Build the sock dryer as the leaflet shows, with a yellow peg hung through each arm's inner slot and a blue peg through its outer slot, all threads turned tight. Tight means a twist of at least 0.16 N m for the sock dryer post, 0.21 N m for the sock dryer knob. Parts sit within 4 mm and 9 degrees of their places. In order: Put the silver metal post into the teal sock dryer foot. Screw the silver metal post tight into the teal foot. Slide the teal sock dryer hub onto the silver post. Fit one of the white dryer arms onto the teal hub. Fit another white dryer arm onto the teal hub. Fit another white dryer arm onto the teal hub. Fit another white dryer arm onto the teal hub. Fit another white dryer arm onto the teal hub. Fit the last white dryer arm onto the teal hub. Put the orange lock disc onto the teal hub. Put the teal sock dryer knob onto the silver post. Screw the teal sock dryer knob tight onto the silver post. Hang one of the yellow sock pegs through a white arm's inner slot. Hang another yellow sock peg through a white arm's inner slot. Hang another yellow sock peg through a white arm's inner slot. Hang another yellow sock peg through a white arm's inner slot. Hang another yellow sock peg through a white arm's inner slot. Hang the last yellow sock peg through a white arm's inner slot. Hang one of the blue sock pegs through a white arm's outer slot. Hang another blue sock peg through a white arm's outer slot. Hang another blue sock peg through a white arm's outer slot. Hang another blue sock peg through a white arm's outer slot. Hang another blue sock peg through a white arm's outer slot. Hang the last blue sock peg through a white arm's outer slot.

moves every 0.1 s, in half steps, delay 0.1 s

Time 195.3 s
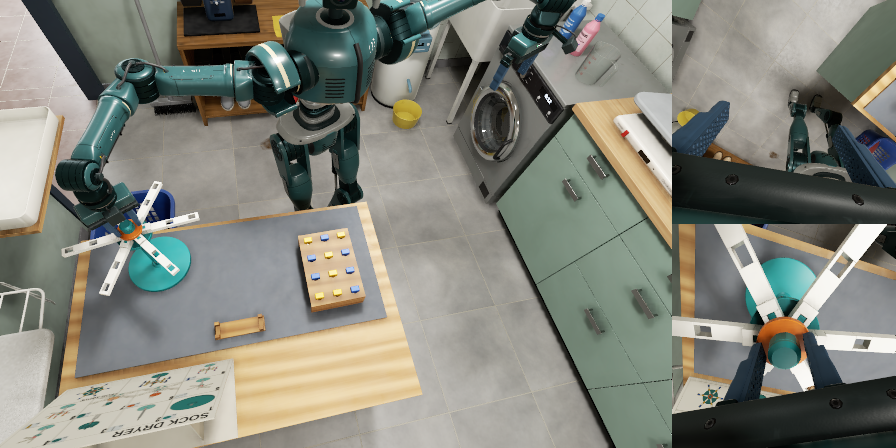C560 R387708364500600500570500571040e394657439 L631656458500600500419500441110e630628529

R500500500498402501500
R500500500498402501500e499506498
R500500500500400500500
R500500500500400500500
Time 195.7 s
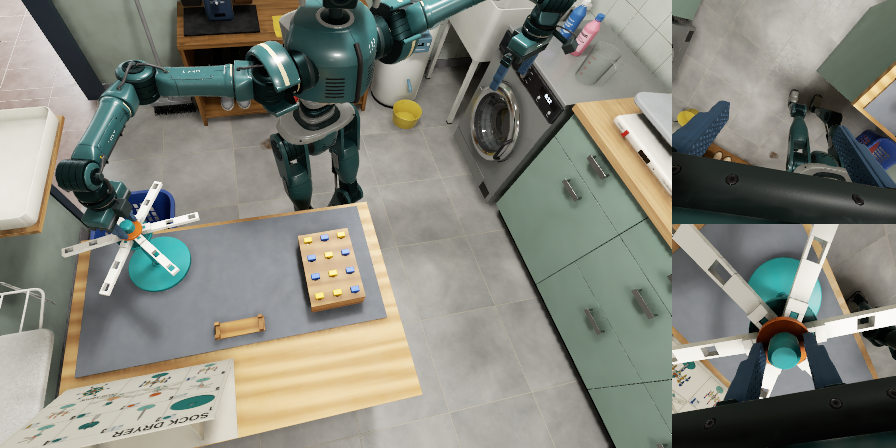C560 R387708364500600500502500600040e394658439 L631656458500600500419500441110e630628529

R500500500498402501500e499502498
R500500500498402501500
R500500500498402501500e499504498
R500500500500402500500
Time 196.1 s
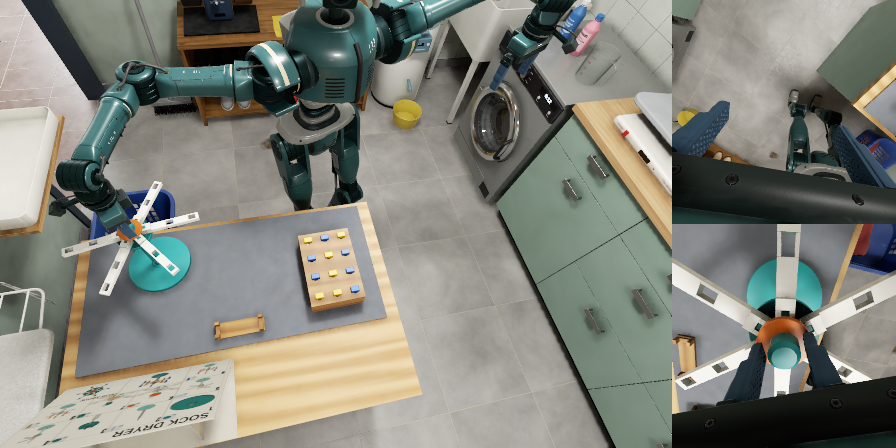C560 R387708364500600500433500574040e394658439 L631656458500600500419500441110e630628529

R500502500500400500500
R500500500499400498500e500504500
R500500500497402499500
R500500500498402501500e499504498
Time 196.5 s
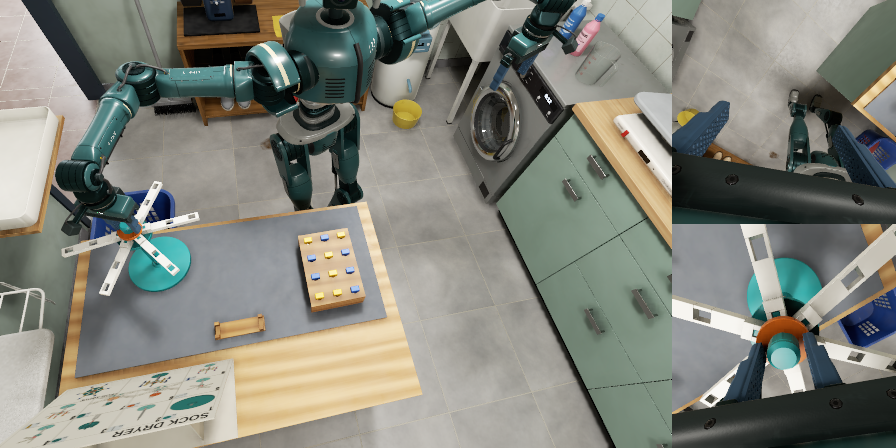C560 R387709364500600500400500507040e394659439 L631656458500600500419500441110e630628529

R500500500500402500500
R500500500500400500500
R500500500498400501500e499504498
R500500500497402499500
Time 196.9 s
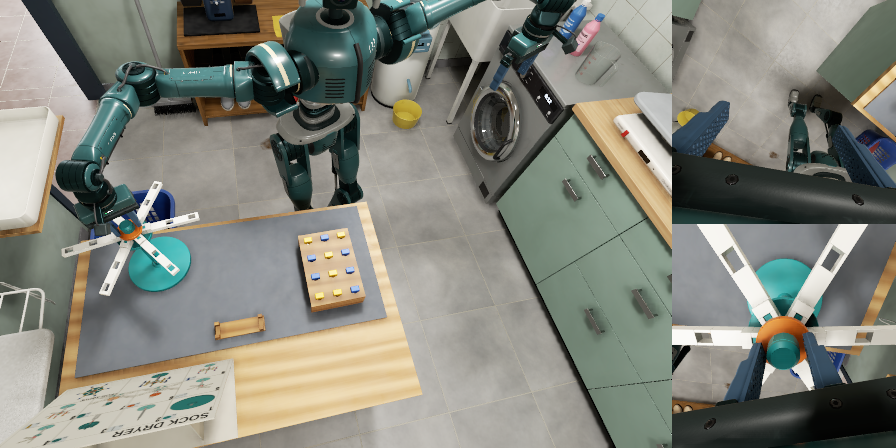C560 R387709364500600500423500436040e394659439 L631656458500600500419500441110e630628529

R500500500500402500500
R498500501500402500500e500504500
R500500500500400500500
R500500500500400500500
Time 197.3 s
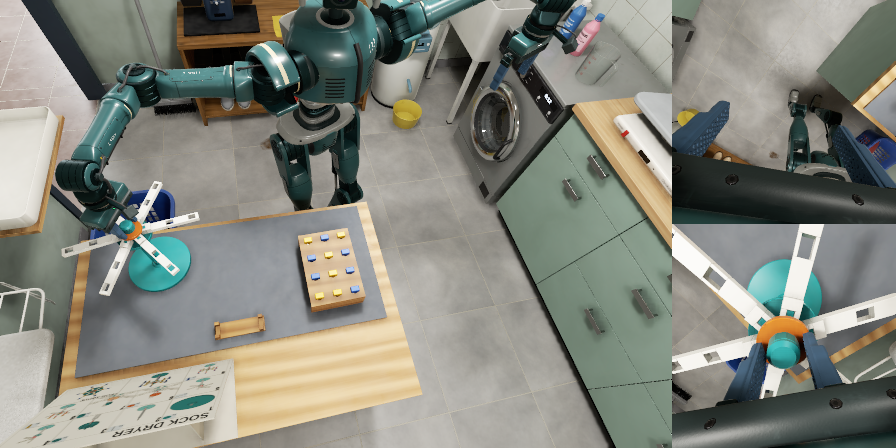C560 R387708364500600500488500401040e394660439 L631656458500600500419500441110e630628529

R500500500498402501500e499504498
R500500500498404501460
R500500500500434500500
hold
